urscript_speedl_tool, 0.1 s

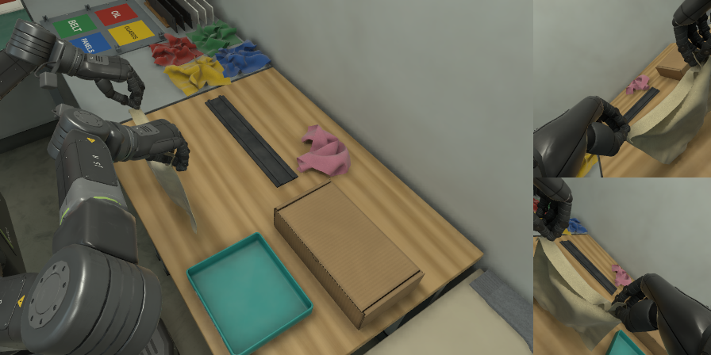R -192 588 552, 14 98 15, 66 -20 72, 0, tips 17 49 121, 27 55 126, 4 52 125, -13 48 122, -28 50 110. L -303 587 726, 20 98 6, -93 21 -30, 0, tips 16 -50 120, 23 -55 124, 4 -52 123, -12 -51 122, -27 -53 110. Base. Camera 841, 0 76 65, 100 0 0

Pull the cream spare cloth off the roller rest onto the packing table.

speedl(in_tool([-0.006, 0.001, -0.003, 0.00, 0.00, 0.00]), a=5) # right
rq_move(255) # right
set_thumb([0.000, 0.000, 0.000]) # right
set_index([0.000, 0.000, 0.000]) # right
set_middle([0.000, 0.000, 0.000]) # right
set_ring([0.000, 0.000, 0.000]) # right
set_little([0.000, 0.000, 0.000]) # right
speedl(in_tool([0.014, 0.002, 0.008, 0.00, 0.00, 0.00]), a=5) # left
rq_move(255) # left
set_thumb([0.000, 0.000, 0.000]) # left
set_index([0.000, 0.000, 0.000]) # left
set_middle([0.000, 0.000, 0.000]) # left
set_ring([0.000, 0.000, 0.000]) # left
set_little([0.000, 0.000, 0.000]) # left
set_base([0.000, 0.000, 0.00])
